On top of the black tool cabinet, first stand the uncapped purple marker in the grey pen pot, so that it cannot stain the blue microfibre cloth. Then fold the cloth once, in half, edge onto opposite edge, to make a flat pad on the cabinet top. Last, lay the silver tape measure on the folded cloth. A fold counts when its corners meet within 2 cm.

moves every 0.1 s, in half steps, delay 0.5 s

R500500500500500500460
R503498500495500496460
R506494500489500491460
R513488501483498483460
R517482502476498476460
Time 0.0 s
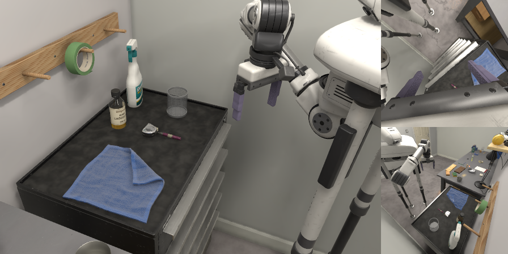C536 R549614425500600500419500441110e560588510

R521476503471498472466
R523472504470498471500
R523470507471496469500
R523468510472496468500
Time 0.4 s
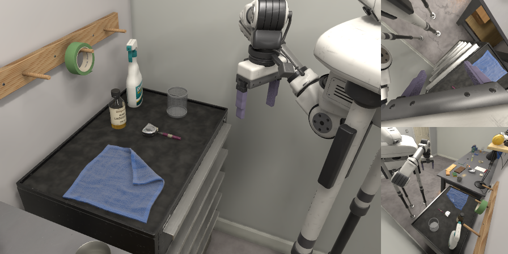C536 R550613425504600496419500441085e560589511

R525464517472496468500
R527462521474496466500
R530460526476494466500
R529460531478492465500
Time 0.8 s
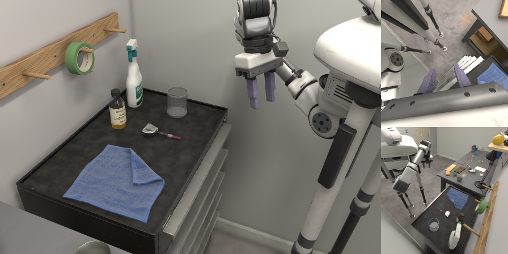C536 R554608426523595477421504439044e558598515

R534458540481490464500
R539458550485488463500
R544458562492484464500e515530519
R550462573498480463500e520526520
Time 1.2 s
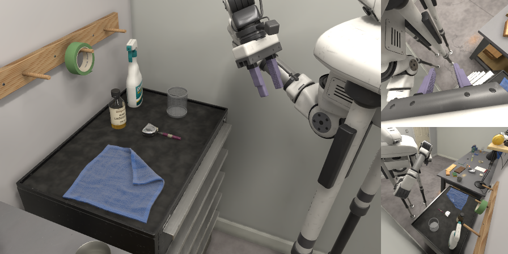C536 R559601429544581461424510436044e558608520

R556470588506476468500e527522524
R561482601517474475500
R556492594520474486500e474558488
R542504577520478496500
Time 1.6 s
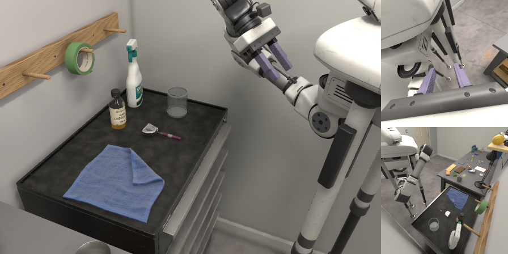C536 R565593437562564456431518430044e559617523

R527514563518484500500
R524518558517486502500e361622349
R521526561517484507500e362602315
R514536566518484510500e394568317
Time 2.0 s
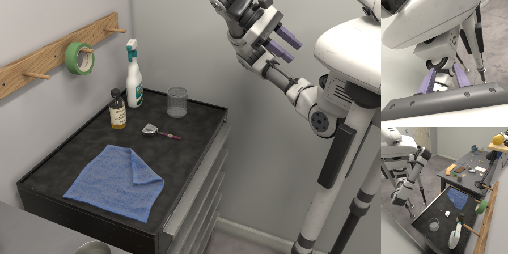C536 R578587456582549471450537422044e564621528

R515542571519484514500e434536357
R508556579520482520500e448522356
R497572585519480527500e460512364
R480588584518478531500e471508363
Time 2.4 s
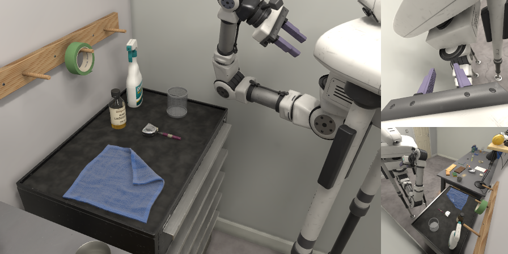C536 R584588469584552485458544421044e545642512

R470596577514478536500e482506378
R456600565510480538500e489502382
R445604553507482538500e497502394
R433604543505482539500e503504402
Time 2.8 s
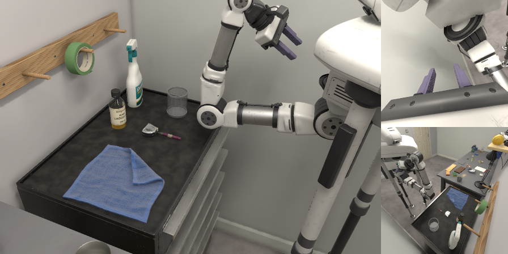C536 R586599486578563503462550422044e529652481

R427602532503482540500e508502406
R421598521501482541500e512494399
R416596511500484540500e518478391
R411590502498484541500e524464385
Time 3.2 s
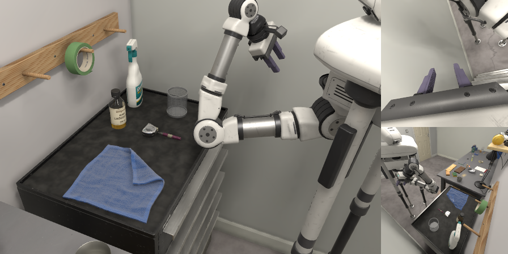C536 R581615499562577517462548421044e525653456

R409586495498484541500e529456385
R407580488498484541500e534446391
R407574482498486541500e540434397
R406566476497488543500e541434411
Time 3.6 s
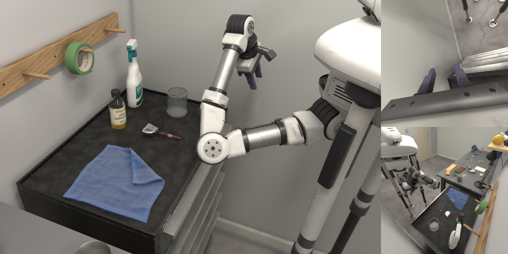C536 R564639507534591525459538417044e526654437

R407558472497488543500e537462434
R409550471498488541500
R410542472501488541500
R415532473503490542500
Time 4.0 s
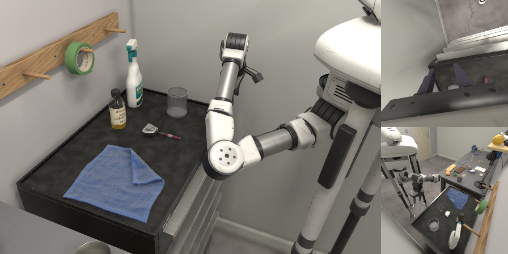C536 R546656506505597525460525412044e531646416

R419524474503492542500
R425516477504494544500
R429508481506494542500
R441500486507496538500e525522474
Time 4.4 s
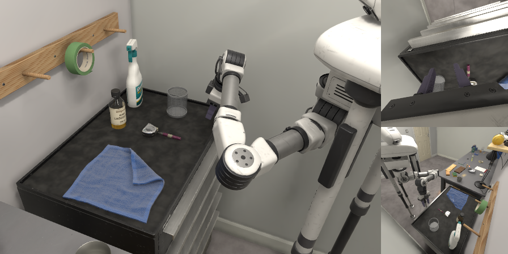C536 R527667500476594523462512408044e539639402

R453496490508498533500
R467494492507500525500
R477494496504500517500
R489496498502500510500
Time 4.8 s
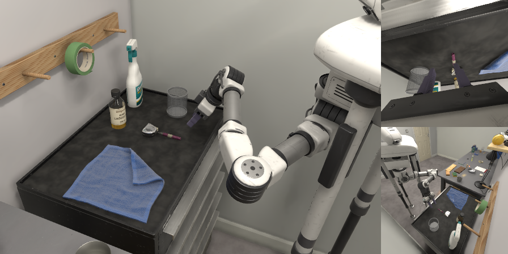C536 R511672495449583523464504407044e544641394

hold
hold
hold
R500512500
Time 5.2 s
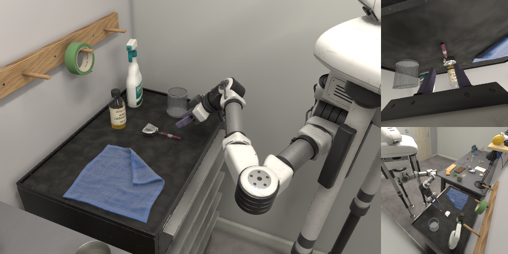C536 R502671493433569526464501407044e549645390

R497528500
R496550499
R496564499
R494564500e513540498
R494556500e511538499
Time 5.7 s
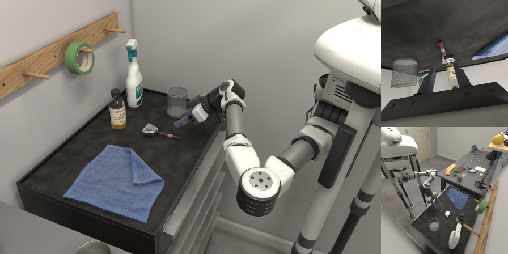C536 R501670493430567526464500407044e550646389

R494538500
R497522500
hold
hold
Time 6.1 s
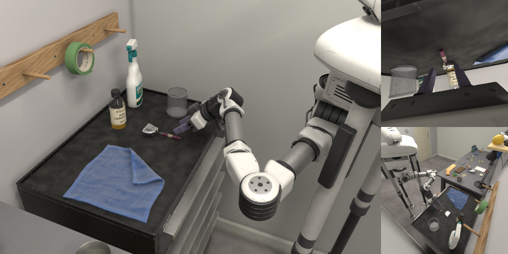C536 R500677493431567526464500407044e551650389

R500500500
hold
hold
R497502500
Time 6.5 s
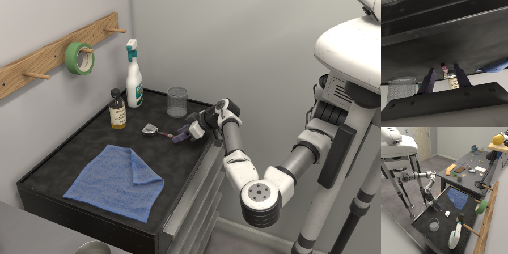C536 R499688493431567526464500407044e553656389

R497506500500502500460
R497506500500502500460
R498502499500500500460
hold
R502502501500500500467
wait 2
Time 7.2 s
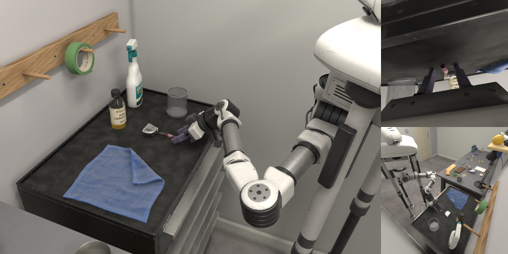C536 R499688493431567526464500407044e553656389

hold
R500500500501500498500
R502494501503498497500
R503484500502496494500
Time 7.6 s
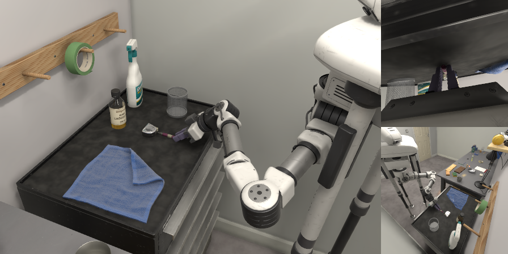C536 R499689493431567526464499407011e553656388

R504466498502492491500
R505454497503488484500
R508444499504486480500
R509442505507482477500e468474528
R505444512508480475500e463480537
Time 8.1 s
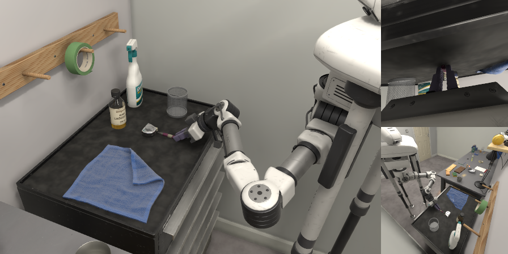C536 R499688493431567527464501407010e553656388

R503452521508478473500
R500458527508478470500
R501462530508476470500
R501462530509476471500
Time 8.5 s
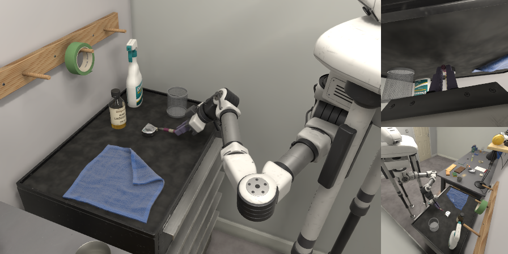C536 R500680493436573523472506404010e550651391

R502462531509476471500
R501462533509476471500e470464543
R501462533508476470500e474448539
R501460533508478470500e479438533
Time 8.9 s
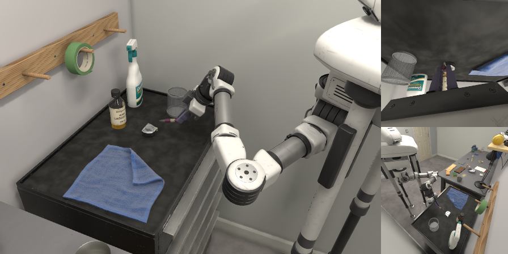C536 R501670496448583519489516402010e541646399

R504460532511478470500
R502460534509476471500
R501464535509476471500e484468539
R501468538508476470500e487466536
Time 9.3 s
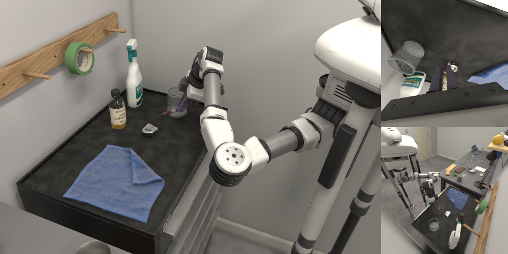C536 R501662503463591518509523403010e534641409

R500472540509478471500e486484541
R500480545509478471500e485500545
R499488550509476471500
R501492551509476471500
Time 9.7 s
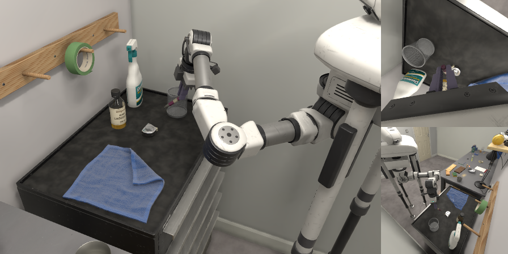C536 R502654510480596519530525408010e530632416

R501490551509476471500
R498490551511476470500
R498490551509476468500
R498490551508478470500
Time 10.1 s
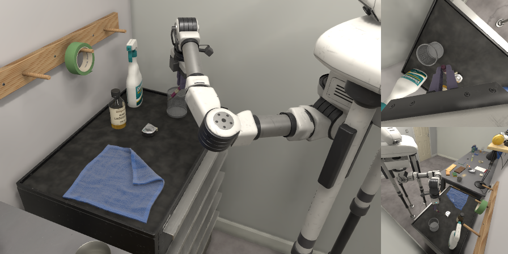C536 R502648518496597523549522416010e527628425

R499492552508478473500
R499500547508480475500
R500508537507482480500
R499516523505488486500
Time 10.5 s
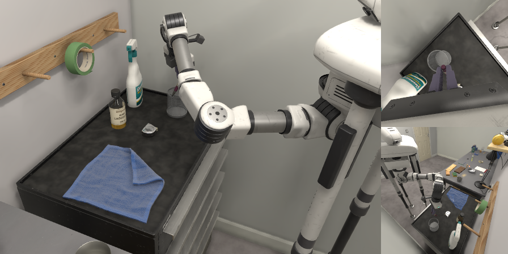C536 R502646528512594531567515427010e525629434

R500520516504492493500
R499520507
R500516503
hold
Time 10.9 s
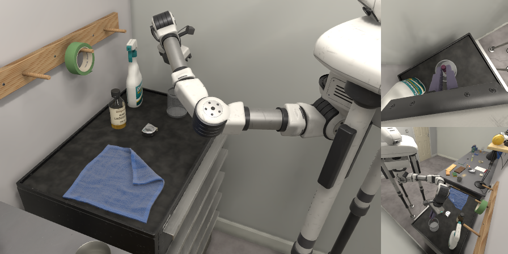C536 R501644538525589539579504439010e523631442

hold
R500500500498500499500
hold
hold
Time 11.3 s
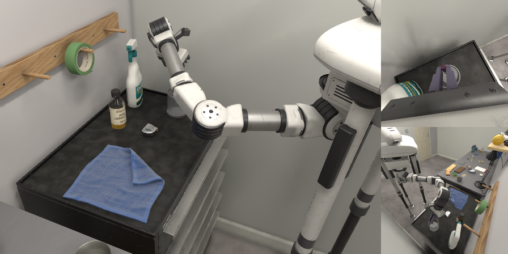C536 R501648542529586543583500444010e523634443

R498510499
R500522497
R500544497
R498558499
